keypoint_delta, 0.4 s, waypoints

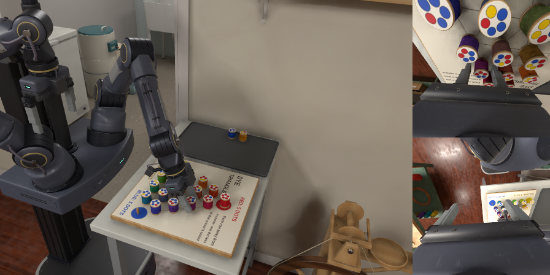R -368 420 716, 0 100 0, 35 0 94, 110. L -22 744 752, 37 92 -12, 29 0 96, 46. Base. Camera 791, 2 55 84, 100 -4 0

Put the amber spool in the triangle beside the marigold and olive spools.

L503462507500499501501499501 B500500500
